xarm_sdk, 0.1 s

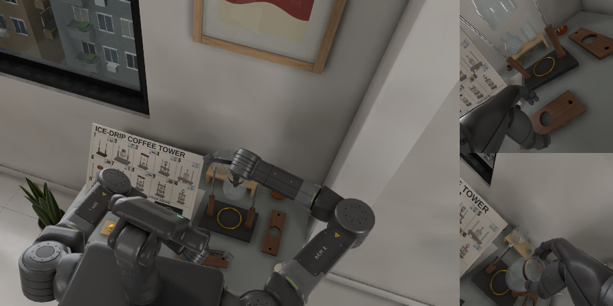R 506 -112 1028, 0 0 -100, 100 7 0, 44, tips 15 17 124, 24 75 125, 6 76 125, -10 43 56, -22 42 51. L 341 -48 787, 0 0 -100, -100 -8 0, 72, tips 15 -3 124, 24 -90 125, 7 -90 125, -10 -40 67, -22 -39 60. Base. Camera -253 -151 2037, 64 6 -76, 20 -98 9
right.set_servo_cartesian([506.0, -112.2, 1028.4, -179.7, 0.0, 94.1])
right.set_gripper_position(388)
right.move_thumb(15.4, 16.7, 124.4)
right.move_index(24.2, 75.4, 125.1)
right.move_middle(6.1, 75.7, 125.1)
right.move_ring(-10.1, 43.1, 55.7)
right.move_little(-21.8, 41.8, 50.8)
left.set_servo_cartesian([341.3, -48.0, 787.5, 180.0, 0.2, -85.4])
left.set_gripper_position(637)
left.move_thumb(15.2, -3.4, 124.2)
left.move_index(23.8, -90.4, 125.4)
left.move_middle(6.5, -90.4, 125.3)
left.move_ring(-10.0, -40.2, 66.5)
left.move_little(-21.6, -39.1, 60.0)
base.move(0.0, 0.0, 0.0)

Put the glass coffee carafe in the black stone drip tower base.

right.set_servo_cartesian([505.9, -111.9, 964.1, -179.9, 0.0, 93.9])
right.set_gripper_position(258)
right.move_thumb(16.3, 37.6, 120.4)
right.move_index(22.9, 64.9, 123.3)
right.move_middle(6.1, 65.1, 122.2)
right.move_ring(-10.4, 42.5, 55.9)
right.move_little(-21.2, 41.0, 51.3)
left.set_servo_cartesian([341.6, -47.8, 787.3, 180.0, 0.2, -85.4])
left.set_gripper_position(639)
left.move_thumb(15.3, -3.6, 124.9)
left.move_index(23.8, -90.5, 125.4)
left.move_middle(6.8, -90.3, 125.3)
left.move_little(-21.4, -39.1, 60.1)
base.move(0.1, 0.2, 0.0)
